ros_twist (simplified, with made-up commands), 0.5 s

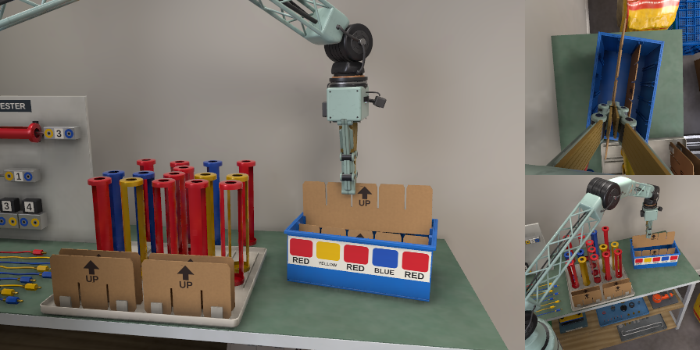R 1064 41 1020, 2 -3 -100, -71 -71 0, 2. Base. Camera 374 -948 1311, 41 89 -22, 91 -42 -1

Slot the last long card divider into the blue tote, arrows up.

twist: {linear: {x: 0.006, y: -0.005, z: -0.136}, angular: {x: 0.05, y: 0.04, z: 0.00}}
gripper: {position: 0.000}
cmd_vel: {linear: {x: 0.000, y: 0.000}, angular: {z: 0.000}}
